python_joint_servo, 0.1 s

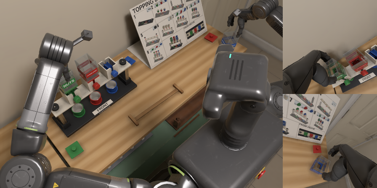R joints 127 101 -105 104 69 -76 31, 391 -588 130, 0 1 -100, 88 -47 -1, 66, tips 15 6 124, 24 87 125, 7 87 125, -10 40 66, -21 40 59. L joints 115 44 -79 93 77 -90 51, 556 207 279, 0 -1 -100, -100 -4 0, 49, tips 15 -13 124, 24 -77 126, 6 -77 126, -10 -43 56, -22 -42 51. Torso joints 229. Base. Camera -15 331 905, 43 -36 -83, -65 -76 -1
right.servo_j([2.223, 1.771, -1.824, 1.820, 1.212, -1.320, 0.544])
right.gripper.move(0.066)
right.move_thumb(0.015, 0.006, 0.124)
right.move_index(0.024, 0.087, 0.125)
right.move_middle(0.007, 0.087, 0.125)
right.move_ring(-0.010, 0.040, 0.066)
right.move_little(-0.021, 0.040, 0.059)
left.servo_j([2.007, 0.760, -1.375, 1.629, 1.336, -1.574, 0.888])
left.gripper.move(0.049)
left.move_thumb(0.015, -0.013, 0.124)
left.move_index(0.024, -0.077, 0.126)
left.move_middle(0.006, -0.077, 0.126)
left.move_ring(-0.010, -0.043, 0.056)
left.move_little(-0.022, -0.042, 0.051)
torso.move(0.229)
base.move(0.000, 0.000, 0.000)

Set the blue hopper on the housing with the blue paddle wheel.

right.servo_j([2.198, 1.787, -1.853, 1.834, 1.204, -1.259, 0.537])
right.move_index(0.024, 0.086, 0.126)
right.move_little(-0.021, 0.039, 0.058)
left.servo_j([2.008, 0.729, -1.377, 1.563, 1.368, -1.600, 0.847])
left.gripper.move(0.034)
left.move_thumb(0.015, -0.035, 0.121)
left.move_index(0.023, -0.067, 0.124)
left.move_middle(0.006, -0.065, 0.123)
left.move_ring(-0.010, -0.044, 0.055)
